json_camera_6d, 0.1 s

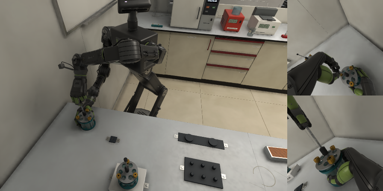R -347 158 973, 43 83 -35, -85 25 -46, 71, tips 15 11 124, 21 104 125, 4 91 126, -13 94 122, -27 93 108. L -345 36 861, -2 73 69, 8 -69 72, 5, tips 16 -36 124, 25 -56 126, 6 -55 125, -10 -43 56, -22 -42 51. Base. Camera 824, 1 -73 -69
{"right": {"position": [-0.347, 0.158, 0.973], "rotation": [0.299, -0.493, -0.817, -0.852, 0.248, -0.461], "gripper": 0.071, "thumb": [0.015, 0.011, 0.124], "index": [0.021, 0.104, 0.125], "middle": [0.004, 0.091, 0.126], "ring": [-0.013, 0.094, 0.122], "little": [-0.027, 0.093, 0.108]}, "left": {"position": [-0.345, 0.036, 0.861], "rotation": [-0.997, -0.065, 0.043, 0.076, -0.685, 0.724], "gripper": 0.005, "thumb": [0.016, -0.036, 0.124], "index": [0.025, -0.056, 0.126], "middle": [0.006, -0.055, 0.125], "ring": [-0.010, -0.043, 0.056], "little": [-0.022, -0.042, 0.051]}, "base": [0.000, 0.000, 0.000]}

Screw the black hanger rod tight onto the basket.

{"right": {"position": [-0.347, 0.158, 0.973], "rotation": [0.306, -0.492, -0.815, -0.849, 0.245, -0.468], "gripper": 0.056, "thumb": [0.015, 0.035, 0.121], "index": [0.022, 0.094, 0.128], "middle": [0.004, 0.082, 0.125], "ring": [-0.013, 0.090, 0.122], "little": [-0.027, 0.093, 0.108]}, "left": {"position": [-0.346, 0.036, 0.861], "rotation": [-0.997, -0.069, 0.045, 0.080, -0.686, 0.723], "gripper": 0.010, "thumb": [0.016, -0.032, 0.124], "index": [0.025, -0.060, 0.126], "middle": [0.006, -0.059, 0.125], "ring": [-0.010, -0.043, 0.056], "little": [-0.022, -0.042, 0.050]}, "base": [0.000, 0.000, 0.000]}
